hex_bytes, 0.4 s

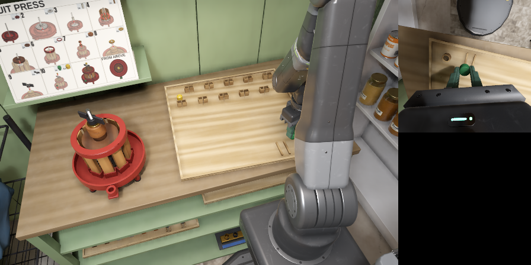R 282 732 632, 0 100 0, -87 0 -48, 24. Base. Camera 833, -4 75 66, 100 5 0

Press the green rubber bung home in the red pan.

6E7D3470981480C894FF2800800800
